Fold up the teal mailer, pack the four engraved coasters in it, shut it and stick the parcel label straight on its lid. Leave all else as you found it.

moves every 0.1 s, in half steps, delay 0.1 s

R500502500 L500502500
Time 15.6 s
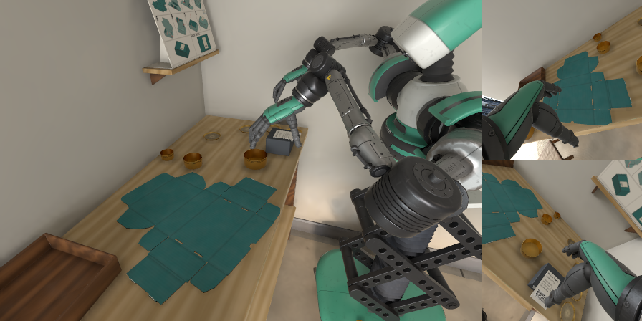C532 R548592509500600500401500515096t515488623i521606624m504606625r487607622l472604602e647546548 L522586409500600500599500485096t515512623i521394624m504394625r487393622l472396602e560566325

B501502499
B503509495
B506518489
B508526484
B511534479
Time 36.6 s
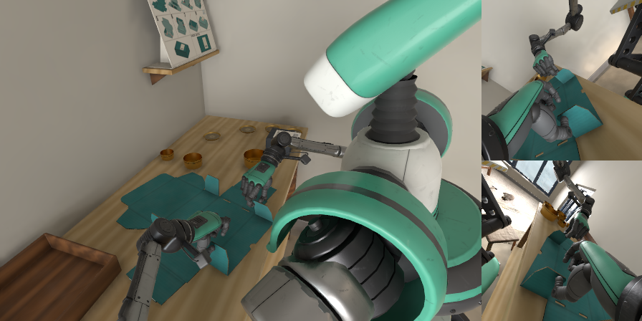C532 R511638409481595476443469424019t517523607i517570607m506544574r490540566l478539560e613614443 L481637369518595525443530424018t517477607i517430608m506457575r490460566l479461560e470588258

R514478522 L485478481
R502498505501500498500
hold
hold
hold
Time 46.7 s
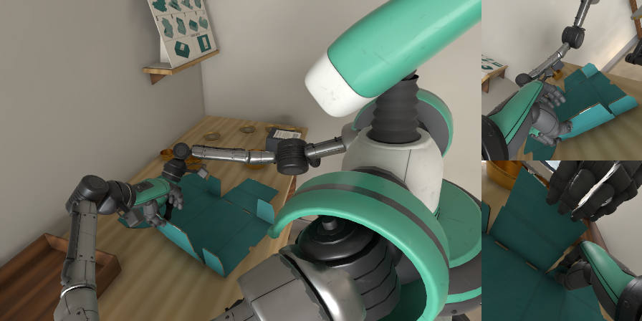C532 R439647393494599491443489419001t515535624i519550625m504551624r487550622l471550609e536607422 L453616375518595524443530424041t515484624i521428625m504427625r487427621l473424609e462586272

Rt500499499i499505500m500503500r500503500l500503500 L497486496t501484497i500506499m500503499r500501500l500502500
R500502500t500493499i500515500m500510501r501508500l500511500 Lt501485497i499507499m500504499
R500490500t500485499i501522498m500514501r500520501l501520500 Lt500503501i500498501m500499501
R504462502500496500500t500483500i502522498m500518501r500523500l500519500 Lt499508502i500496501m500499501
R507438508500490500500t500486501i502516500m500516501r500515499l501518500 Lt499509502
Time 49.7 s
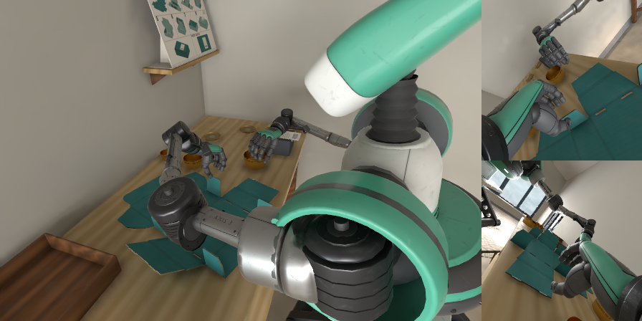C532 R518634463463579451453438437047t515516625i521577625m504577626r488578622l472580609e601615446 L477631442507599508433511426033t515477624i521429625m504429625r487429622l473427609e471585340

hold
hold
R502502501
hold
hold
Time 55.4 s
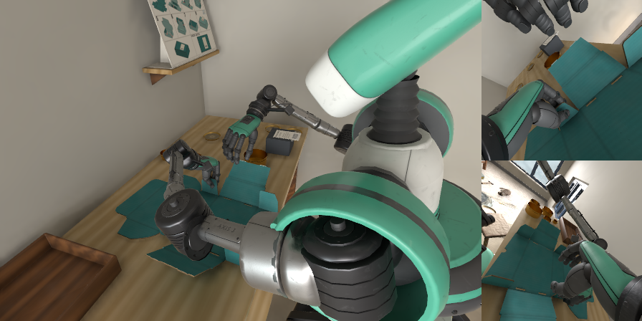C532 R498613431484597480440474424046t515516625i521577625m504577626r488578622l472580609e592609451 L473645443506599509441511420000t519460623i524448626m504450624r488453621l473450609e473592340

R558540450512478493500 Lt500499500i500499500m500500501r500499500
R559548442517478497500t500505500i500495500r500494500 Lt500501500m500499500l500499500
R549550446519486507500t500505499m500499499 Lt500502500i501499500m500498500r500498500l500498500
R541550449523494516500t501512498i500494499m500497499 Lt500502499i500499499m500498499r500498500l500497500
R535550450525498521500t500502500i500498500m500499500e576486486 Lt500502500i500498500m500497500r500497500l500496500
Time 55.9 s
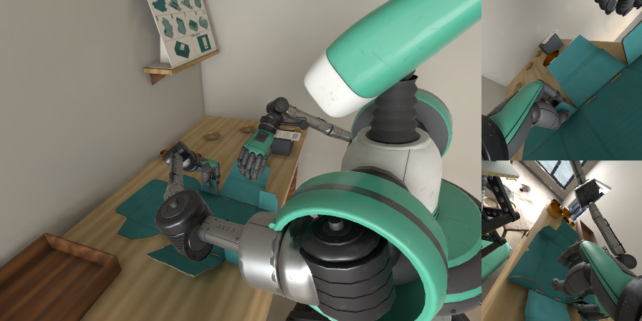C532 R511623420484598492451485414033t515523624i521571625m504571625r488572622l472573609e602610450 L473647442506599509441511420001t519463624i524445626m504448625r488451622l473448609e473592340

R531548450526498524500t500498500i500501500e575482483 L501496498t498509500i501489499m500490500r500489500l499491500
R527546453524500523500 L500488500t497514501i499485500m500486501r500485500l498484501
R517530470515500514500t500497500m500501500 L497466496500504500500t497518501i499482500m500483501r500482500l499480501
R505512489 L495446491500508500500t498511500i498489500m500486500r500489500
L492442471497506501500i498495500m500492500r500489500l501491500e469468472
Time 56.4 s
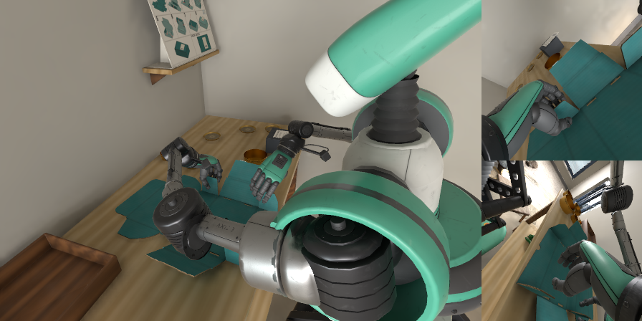C532 R517633410467594511454494412033t515523624i521571625m504571625r488571622l472573609e620607445 L472641442506599509440511421035t516479625i523428626m504430625r488433622l471428610e472591340

L491452449495498502500t499501500
L489472426494488504500
L491490409494480504500
L492500403492478503500
L494504403492478503500e470484401
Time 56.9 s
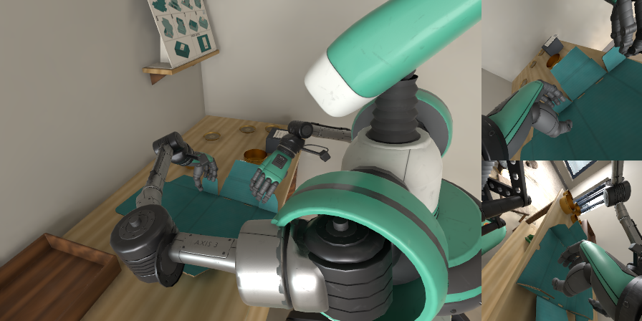C532 R517633410467594510454494412033t515523624i521571625m504571625r488571622l472573609e620607445 L470632421502600504449505414041t515482624i521425626m504425625r488424622l472422610e459586317

L500518409492482503500
L509534413495486502500
L519554420496492500500
L523558434
L517540461
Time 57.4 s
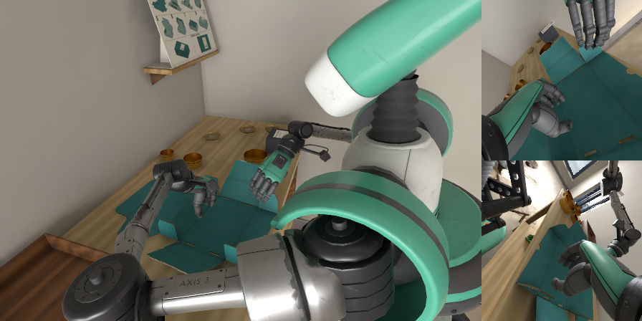C532 R517633410467594510454494412033t515523624i521571625m504571625r488571622l472573609e620607445 L472640400500600500458500409041t515482624i521425626m504425625r488424622l472422610e457586297

hold
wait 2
L500502500
hold
R501500498
R504500497
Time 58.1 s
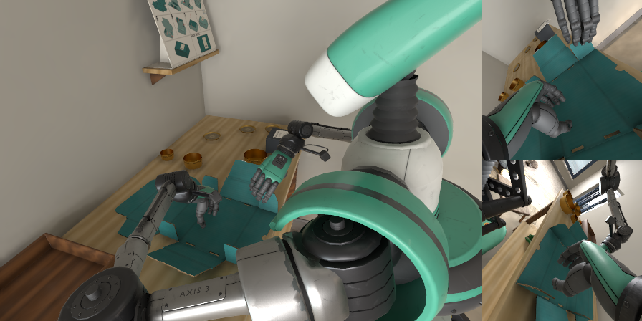C532 R517633410468594510454494412033t515523624i521571625m504571625r488571622l472573609e620607445 L474643397500600500458500409041t515482624i521425626m504425625r488424622l472422610e458587293

hold
hold
hold
B499497503
B497488511
B495476521
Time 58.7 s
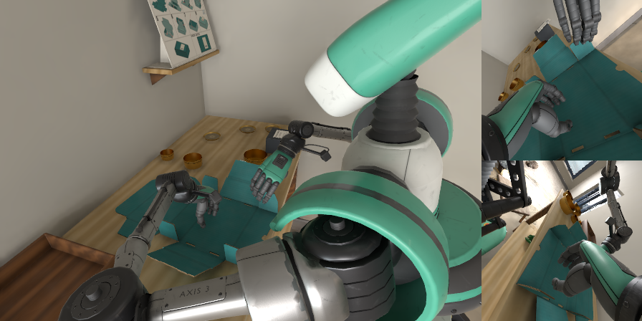C532 R517633410468594510454494411033t515523624i521571625m504571625r488571622l472573609e621607446 L474643397501600500458500409041t515482624i521425626m504425625r488424622l472422610e458587293

R506502505499500502500 B494466529
B493461533
B493463533
B494470527
B496481517
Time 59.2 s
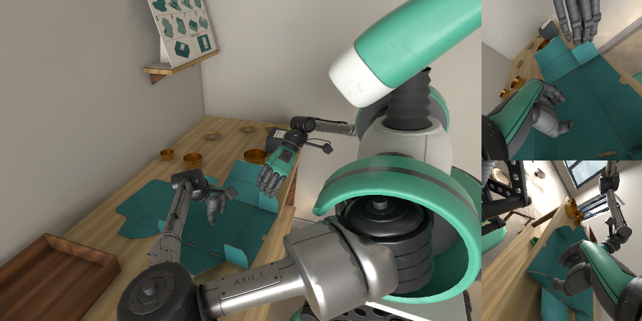C532 R523633418466594506464493407033t515523624i521571625m504571625r488571622l472573609e621607466 L481643400500600500469500405041t515482624i521425626m504425625r488424622l472422610e478587294

hold
hold
hold
hold
hold
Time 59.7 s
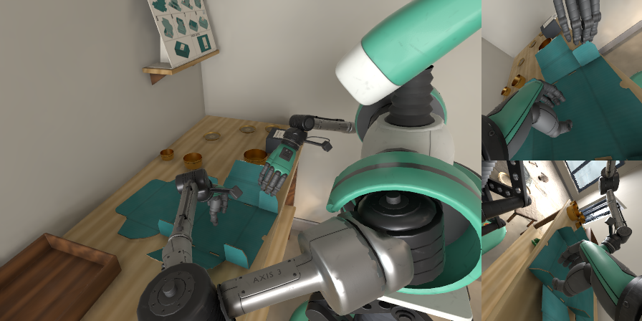C532 R523633418466594506466494406033t515523624i521571625m504571625r488571622l472573609e621607468 L481643400500600500471500404041t515482624i521425626m504425625r488424622l472422610e480587294

hold
hold
hold
R499526506500498500500t500503500i500496500m500496500r500495500l500495500 L502522496
R499552511t500504500m500495500r500494500 L504540495500498500500
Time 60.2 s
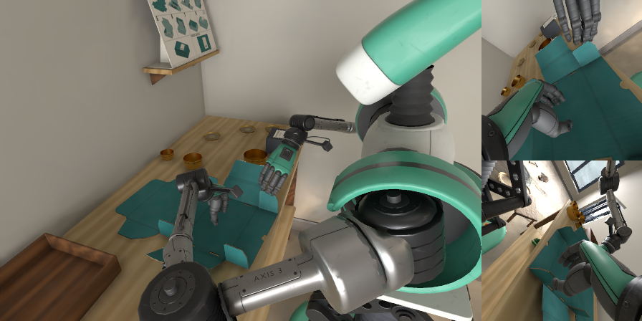C532 R523633418466594506466494406033t515523624i521571625m504571625r488571622l472573609e621607468 L482643400500600500471500404041t515482624i521425626m504425625r488424622l472422610e480587295

R497562505i500496500m500495500r500494500l501494500 L507550495
R495558496t500503500i500495500m500495500r500494500l501495500 L504546495
R496544494t500503500m500495500r500494500l500495500 L503536495
R499526497i500495500m500495500r500494500l500496500 L501524498
R501512498t500503500i500495500m500495500r500494500l500496500 L501526498499498502500
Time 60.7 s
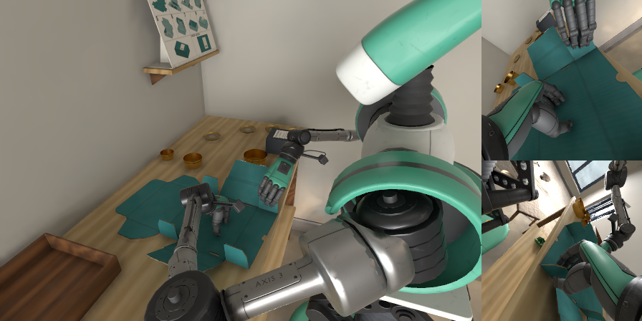C532 R523647419466594505467494406020t515528624i521564625m504563625r488561622l472564609e623610464 L483653399500600501472501404041t515482624i521426625m504425625r488424622l472422610e482592294

Rt500503500i500495500m500495500r500494500l500496500 L501532498
Rt500504500i500495500m500495500r500494500l500496500 L500534496i499498500
Rt500504500i500495500m500495500r500495499l500496500 Lt500498500
Rt500504500i500495500m500495500l500496500 Lt500497500i499497500m500499500
Rt500504500i500495500m500495500r500498500l500496500 Li499496500
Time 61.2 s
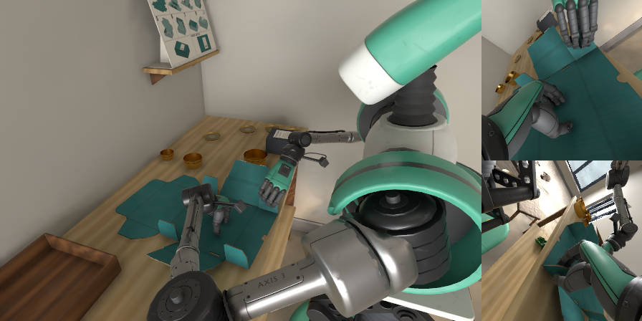C532 R523647419466594506467494406009t515533624i521557626m504556626r487553622l472558609e623610464 L483653399499600501473501404042t515483624i521427625m504425625r488424622l472422610e482592294

R491500505498500495500t499504501i500495500l500496500 Li499496501
R486494506495500488500t499504501 Lt501497500i500497501
R480490510489500481500t500501500r500499500l500497500 Lt501493499i500501500m500501500
R475488515487500476500t500507497i499495498m500498499r500496500l500495500 Lt501487499i500504500m500502500
R468486516485500471500t501513495i499492497m500496498 Lt501485498i500506500m500503500
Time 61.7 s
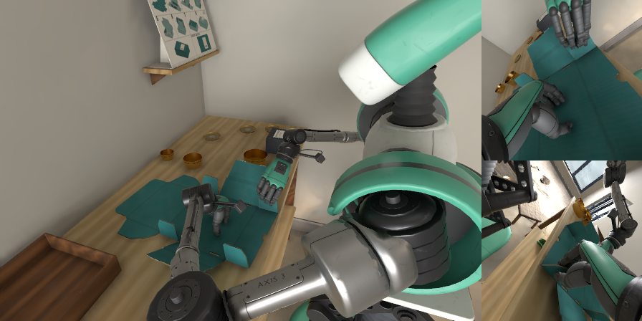C532 R521646420476597500466492406001t516536625i521552626m504551626r487550622l472552609e615613465 L483653399499600501473501404042t515483624i521426624m504425625r488424622l472422610e482592294

R463488517483500467500t501517493i499490496m500495497 Lt501484498
R459490520482500464500r501497498 Lm500502500
R458494522484500465500t499517494i499489496m500495498r501496498 Lt501492499i500504500
R456498523484500465500t499516494 Lt501500500i500501500m500499500
R456504523484500465500t498516494r500497498 Lt500504501i500499500m500498500
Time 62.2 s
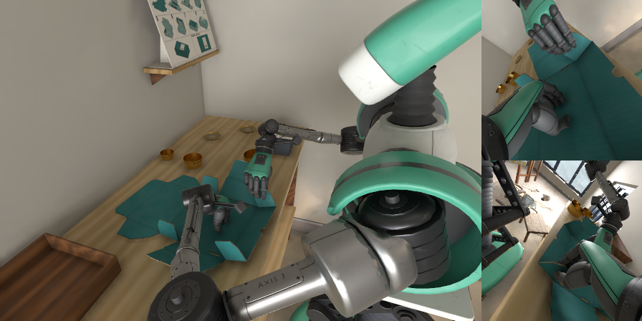C532 R514643423504599486464489407000t518538624i521552626m504550625r488548622l472549609e598617465 L483653400500600502473502404027t515471622i521429624m504429624r488424622l472422610e482592294

R455510520483502467500t497516494 Lt500506502i500499501m500497501
R456516521483502467500 Lt500507502i500499501
R459522520484500465500 Lt500508502i500499501
R460528518484500465500 Lt500509502i500498501
R463530517484502468500t495516494r501498499
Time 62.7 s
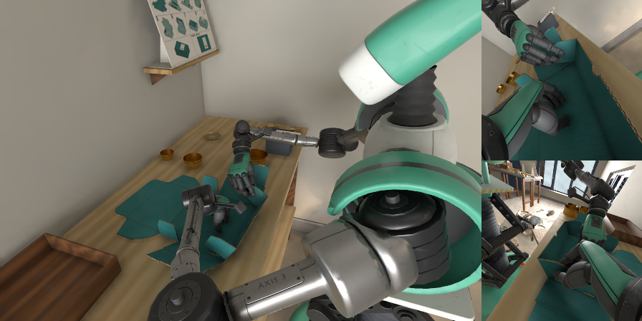C532 R506644426536589471460486409000t518538624i522552626m504550625r487548621l472549609e577616460 L483653400500600502473502404027t515471622i521428624m504428625r488424622l472422610e482592294

R471532515489502472500
R482522509494500484500
R491514505498500495500
R495510502 Lt500510502i500497501
Rt494515494m501495497 Lm500497501
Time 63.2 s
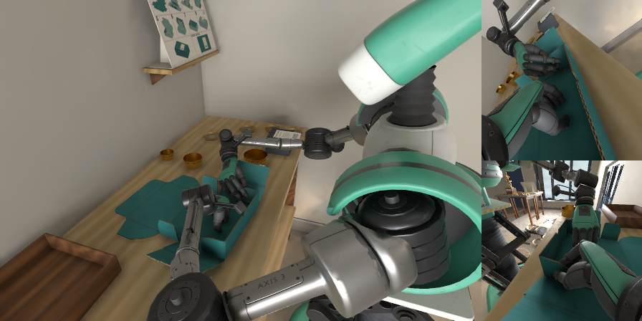C532 R501648428553576463458486411000t518538624i522552626m504550626r487548621l472549609e565614456 L483653400500600502473502404027t515471622i521428624m504428625r488424622l472422610e482592294

Rt495512496i499491497m501496498r500498499
Rt498504499i500497499m500499499r500499500
Rt500499500i500501500m499501500r500501500
Ri500502500m499502500r500502500l500502500
Rt500499499i500505501m500502500r500503500l500503500
Rt500499499i500505500m500503500r500503500l500504500
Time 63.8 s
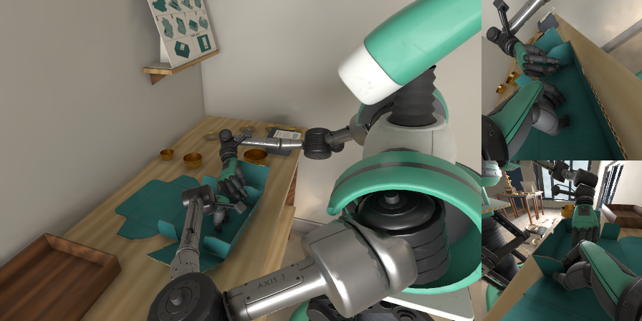C532 R501648428552577463457486411001t518535625i521552626m503552625r487550621l472550609e565614456 L483653400500600502473502404028t515471622i521428624m504428625r488424622l472422610e482592294

Rt499495500i500509501m500507500r500507500l500507500
Rt498489500i500517499m500513500r500513500l499514500
Rt497485501i500519500m500513500r500518501l500517501
Rt498490500i500514499m500513500r501513500
Rt499497500i500506499r500509500l501509500
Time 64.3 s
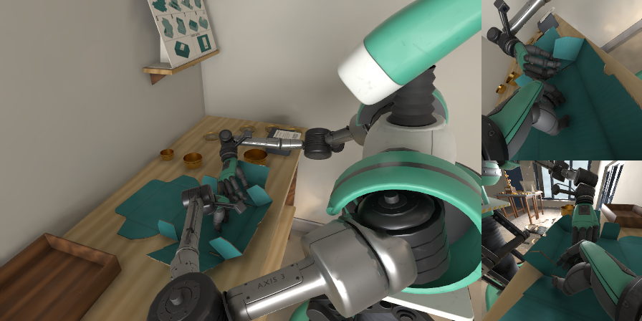C532 R501648429552577463457486411032t516522625i521570626m504567625r487568622l472569610e565614456 L483653400500600502473502404028t515471622i521428624m504428625r488424622l472422610e482592294

Rt499501500
Rr500502500
hold
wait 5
R497500501
R497492501501500503500
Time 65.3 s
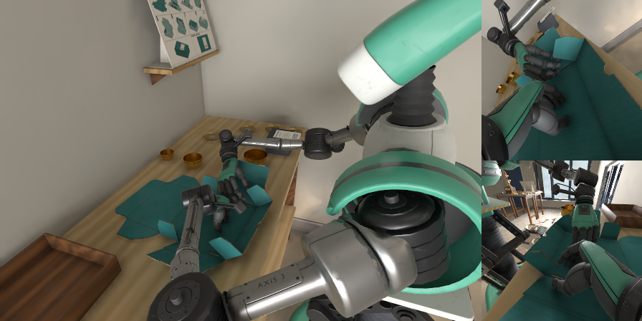C532 R501648429552577463457486411034t515522625i521571625m503571625r488572622l472573609e565614456 L483653400500600502473502404028t515471622i521428624m504428625r488424622l472422610e482592294

R495466502505500512500
R492442503512500521500
R493430505514500527500
R488436505514500527500
R465462516516500526500
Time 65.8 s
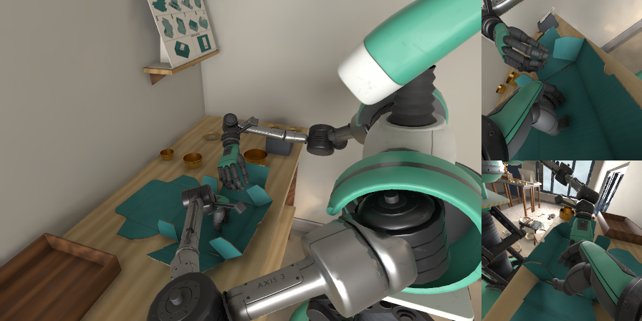C532 R499635429538588470460486410034t515522625i521571625m503572625r488572622l472573609e568613459 L483653400500600502473502404028t515471622i521428624m504428625r488424622l472422610e482592294

R439488530517500524500
R425500535518498522500
R425502535518498522500
R427502536519498525500
R426504537519498525500
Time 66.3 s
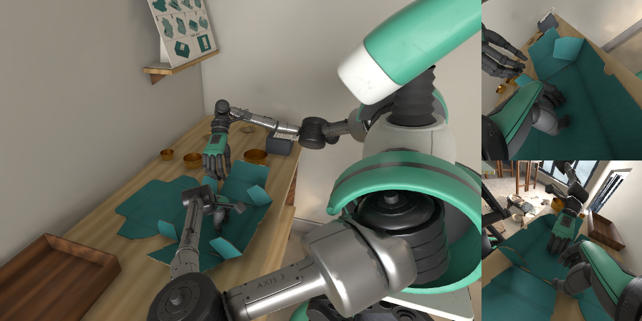C532 R480631439515598487464494407034t515523625i521571625m504572625r488572622l472573609e559604459 L483653400500600502473502404028t515471622i521428624m504428625r488424622l472422610e482592294

R426504537520500523500
R431504533520500523500
R456504521513500515500
hold
hold
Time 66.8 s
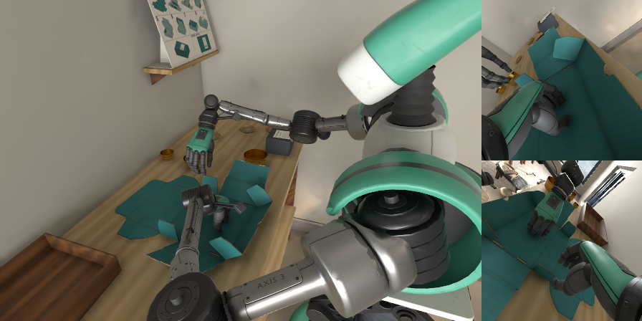C532 R467631446500600500464500407034t515523625i521571625m503572625r488572622l472573609e552599457 L483653400500600502473502404028t515471622i521428624m504428625r488424622l472422610e482592294

R497506501
R496510500t500504500i500497500m500497500r500497500l500497500
R498532499500498500500t500506500i500495500m501495500r500495500l500495500
R501554498t500506500i500495500m500495500r500495500l500495500
R498562499t500506500i500495500m500495500r500495500l500495500
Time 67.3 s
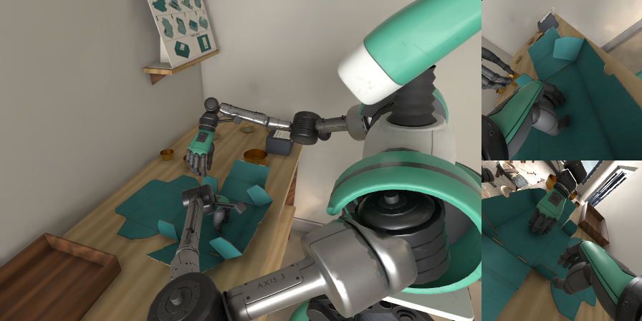C532 R467635446500600500465500406026t515527625i521567625m504568625r488568622l472569609e552600457 L483653400500600502473502404028t515471622i521428624m504428625r488424622l472422610e482592294

R496558500t500505500i500495500m500495500r500495500l500495500
R497546501t500505500i500495500m500495500r500495500l500495500
R496532503t500505500i500495500m500495500r500495500l500495500
Rt500505500i500495500m500495500r500495500l500495500
R497508501t500505500i500494500m500495500r500495500l500494500
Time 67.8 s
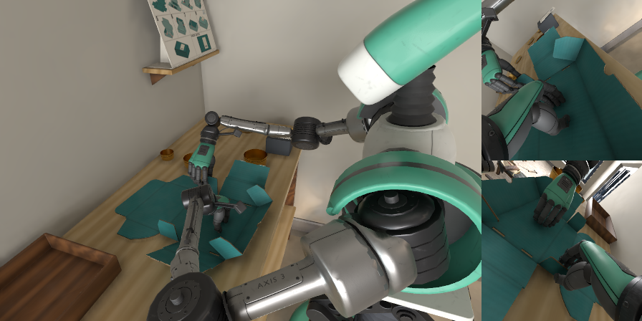C532 R467646446500600500465500406011t515535625i521560626m504560625r488560622l472562609e553604455 L483653400500600502473502404028t515471622i521428624m504428625r488424622l472422610e482592294

Rt500505500i500494500m500495500r500495500l500494500
Rt500506500i500494500m500495500r500495500l500494500
Rm500494500r500495500
Rt500506498i499496498m500499499r500494500l501496500
R501502498t501514494i499493496m500499498
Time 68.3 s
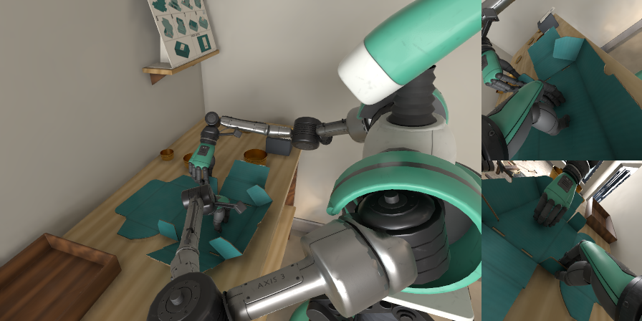C532 R467646445500600500465500406000t515539626i521554626m504553626r488551622l472553609e553604455 L483653400500600502473502404028t515471622i521428624m504428625r488424622l472422610e482592294

R504498495t502521491i499489495m501497497
R510492494501500503500t502521491i499488495r500497498
R517488493504500506500t502519492m500495498r501496498
R523486489505500509500i499487495e541512525
R528486485505500512500r501498499
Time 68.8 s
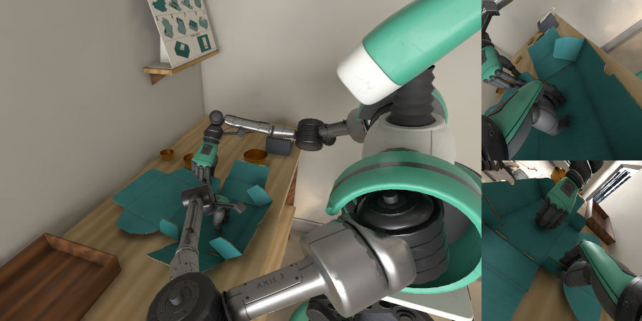C532 R471644444495600503465501406000t515541624i520554626m504554625r488549621l473551609e560607458 L483653400500600502472502404028t515471622i521428624m504428625r488424622l472422610e482592294

R531488482505500512500m501496498
R535492479506500514500
R535498479506498514500r500499500
R536502477506498514500
R536508477506500514500
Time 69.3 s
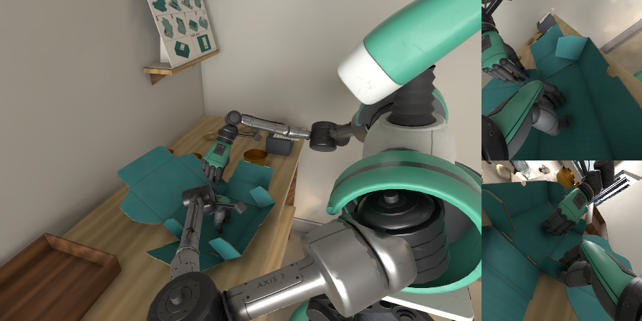C532 R478641440481598509465502406000t515540624i521554626m504553624r488549621l473551609e571611462 L484653400500600502472502404028t516472623i522429624m505427625r488424622l472422610e482592294

R536514477506500514500t503520492m500498500
R533520478506500514500
R530526479507498512500
R526528484505498509500
R520530487504500506500t505520492
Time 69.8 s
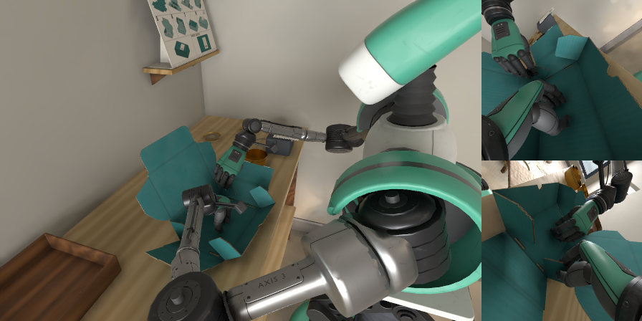C532 R486643436467593516465504407000t514541624i520555626m504553625r488549622l473551609e586614465 L484653400500600502472502404028t516471622i522429624m504427625r488424622l472422610e482592294

R508532493501500503500 L495532493496500500500
R498534499
R494536504
R493538505
R492542507t501518493i499485494r500498499l499500500
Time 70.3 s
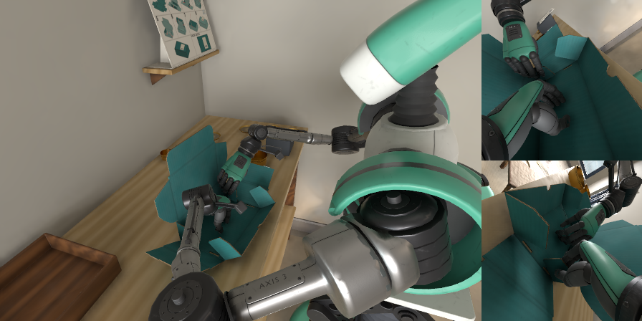C532 R488647434464592517465503407000t517543624i521556626m504553625r488549621l474551609e591616465 L484653400500600502472502404029t516471622i521428624m504427625r488424622l472422610e482592294

R492544507t500518492i500487495m500497498 L494530495
R495536506 L493518492
L493504488496498500500
L496486489
L499464493
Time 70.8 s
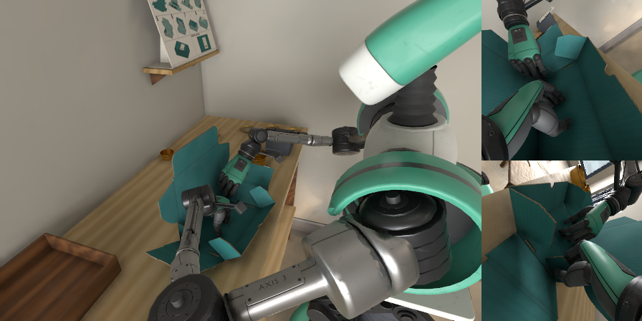C532 R488650434463591517465503406000t518543623i522556626m504553624r487548621l477550609e592617464 L483653398500600501473501404039t515479624i521425625m504424625r488424622l472422610e482592293

R495528506 L504442495t500502500e495468488
L509440495e494466490
L507462499
hold
hold
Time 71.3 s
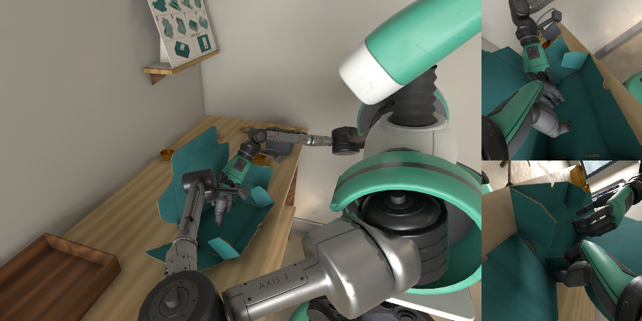C532 R487650434463591517465503406000t518543623i522556626m504552624r487548621l477550609e591617464 L485640396500600500473500404041t515481624i521425625m504425626r488424622l472422610e481586290

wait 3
L496506505
hold
L496506505
hold
hold
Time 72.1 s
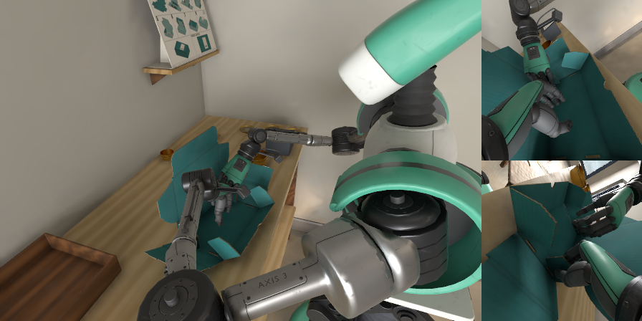C532 R487650434463591517465503406000t518543623i522556626m504553624r487548621l477550609e591617464 L485640397500600500473500404041t515481624i521425625m504425626r488424622l472422610e481586291

L513496491515498496500t500498500i500502500m500503500r500502500
Rt501527486i498481491m500494497r501497499 L530486479530496493500t500492500i500508500m500508500r500508500l500506500
Rt503536479i497476488m501492496r501496498 L538484472536494491500t500488500i500512500m500512500r500512500l500510500
Rt503536478i497475488 L538486472536494491500t500497500i500503500m500501500r500507500l500508499
Rt503536478 L539486475536496491500t501489498i500505499m500503499r500506500l500507499
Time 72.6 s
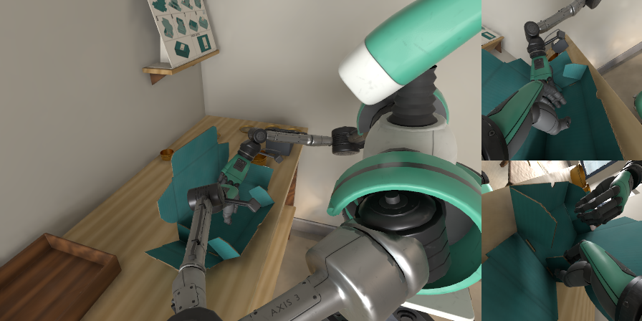C532 R487650434463591517465503406000t518544623i522556626m505552624r488547621l478550609e591617464 L492636393504598522477522405023t515473624i521434625m504434626r488434622l472430610e485587279

Rm500492496 L540486477536496491500t500499500i500503500m500503500r500502500l500503500
L540486477536496491500t500498500i500504500m500505500r500502500l500503500
L542488478534496490500t500496499i500503499m500502499
L547494485531496491500t502479493i500511497m500505498
L550500493529496492500t500500501i501500500m500501500
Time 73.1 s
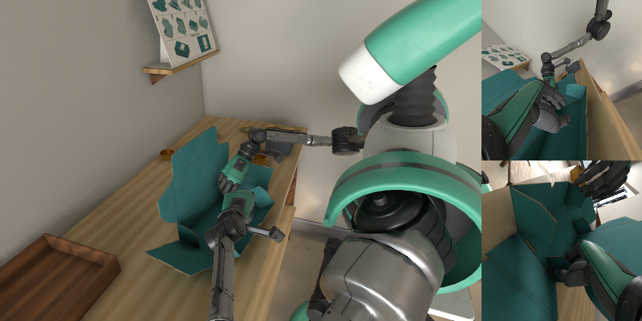C532 R487650434463591517465503406000t518544623i521557626m505552624r488547621l478550608e591617464 L504630387509585552483553417014t515467623i521439624m504437625r488437622l472435609e497587262

L539506501t501493498i500504499m500503499
L528510507505500498500t499511504i500494502m500499501
L522510511t499507502m500499501
L522512511
L520512510498500499500i500499500
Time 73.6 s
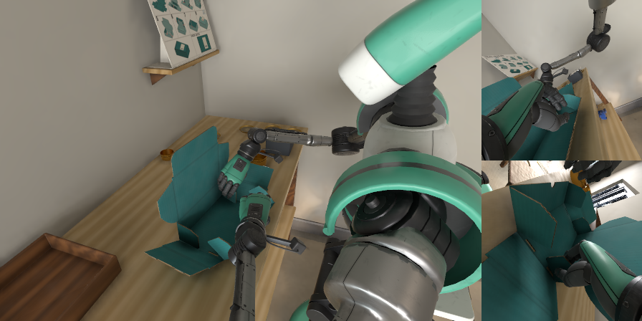C532 R487650434463591517465503406000t518544623i521557626m505552624r488547621l478550608e591617464 L514631388510579561486562423013t515467624i521438625m504438625r488437622l472435609e501590259

L521512508e491502509
L522510509e505522503
L524512510e517540502
L541524520e531570510
L557542530e544596519
